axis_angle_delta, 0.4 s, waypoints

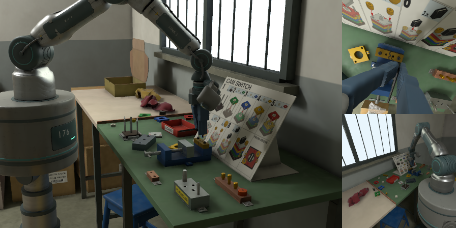R 670 111 112, 4 -5 -100, 70 -71 7, 4. Base. Camera 1056 -1119 509, -37 90 -25, 92 38 1

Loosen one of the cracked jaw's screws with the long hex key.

position: 0.3 0.3 -0.7; rotation: -0.08 -0.21 0.98 0.2; gripper: 0.0
base: 0.1 0.0 0.0
